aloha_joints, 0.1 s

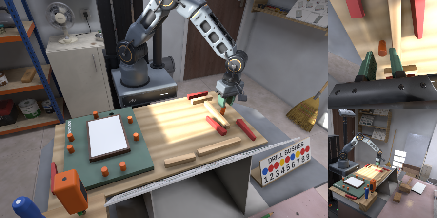R joints -41 32 99 0 49 41, 417 313 931, 0 0 -100, 0 -100 0, 30. Torso joints 505. Base. Camera 932 -168 1420, -72 28 -63, 35 94 1
[-0.720, 0.564, 1.728, 0.001, 0.849, 0.717, 0.32, 0.505, 0.000, 0.000, 0.000]

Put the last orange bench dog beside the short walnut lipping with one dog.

[-0.720, 0.572, 1.729, 0.001, 0.840, 0.717, 0.32, 0.505, 0.000, 0.000, 0.000]
